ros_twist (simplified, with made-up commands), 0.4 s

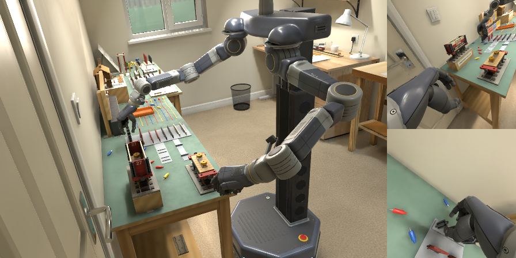R 678 -225 98, 0 0 -100, 100 0 0, 15, tips 15 25 124, 15 68 125, 6 43 74, -10 40 66, -21 39 59. L 431 468 141, 5 -40 -92, -83 49 -25, 29, tips 16 -24 124, 23 -69 125, 6 -69 125, -10 -40 66, -22 -39 59. Base. Camera 692 1175 719, -22 -87 -43, -95 29 -11

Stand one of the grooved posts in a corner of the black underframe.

right_twist: {linear: {x: -0.002, y: 0.000, z: -0.015}, angular: {x: 0.00, y: 0.00, z: 0.00}}
right_gripper: {position: 0.015}
right_thumb: {thumb_x: 0.000, thumb_y: 0.000, thumb_z: 0.000}
right_index: {index_x: 0.000, index_y: 0.000, index_z: 0.000}
right_middle: {middle_x: 0.000, middle_y: 0.000, middle_z: 0.000}
right_ring: {ring_x: 0.000, ring_y: 0.000, ring_z: 0.000}
right_little: {little_x: 0.000, little_y: 0.000, little_z: 0.000}
left_twist: {linear: {x: 0.000, y: 0.000, z: 0.000}, angular: {x: 0.00, y: 0.00, z: 0.00}}
left_gripper: {position: 0.029}
left_thumb: {thumb_x: 0.000, thumb_y: 0.000, thumb_z: 0.000}
left_index: {index_x: 0.000, index_y: 0.000, index_z: 0.000}
left_middle: {middle_x: 0.000, middle_y: 0.000, middle_z: 0.000}
left_ring: {ring_x: 0.000, ring_y: 0.000, ring_z: 0.000}
left_little: {little_x: 0.000, little_y: 0.000, little_z: 0.000}
cmd_vel: {linear: {x: 0.000, y: 0.000}, angular: {z: 0.000}}
